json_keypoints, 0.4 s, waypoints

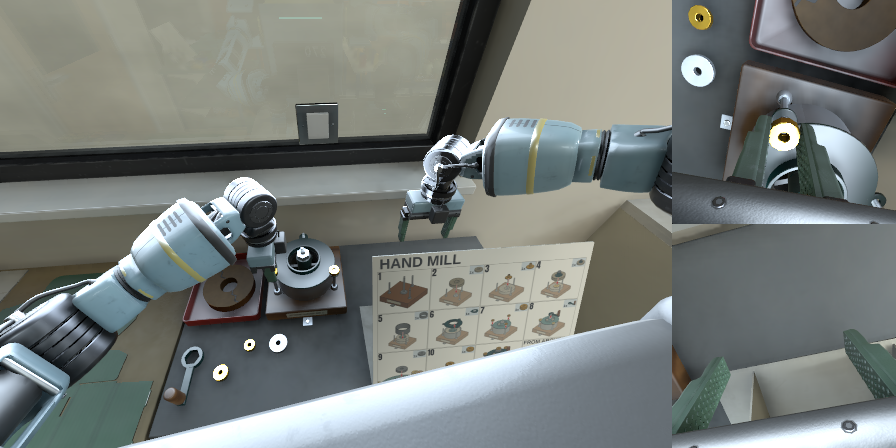R 490 -319 963, -1 -1 -100, -11 -99 1, 98. L 482 55 928, 0 -1 -100, 100 -9 0, 23. Base. Head -12 45. Camera 105 -17 1436, 69 -15 -71, -21 -98 0
{"right": {"points": [491.4, -317.2, 1083.1, 496.8, -259.9, 962.3, 483.4, -377.5, 963.9]}, "left": {"points": [482.1, 55.3, 1048.2, 503.3, 52.7, 928.2, 460.5, 56.4, 928.2]}, "base": [0.0, 0.0, 0.000], "head": [-0.210, 0.785]}

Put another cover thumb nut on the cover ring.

{"right": {"points": [491.2, -317.1, 1083.1, 496.8, -259.9, 962.2, 483.4, -377.5, 963.9]}, "left": {"points": [481.9, 55.4, 1046.7, 498.2, 53.2, 926.7, 465.3, 56.0, 926.8]}, "base": [-0.2, 0.0, 0.000], "head": [-0.208, 0.785]}
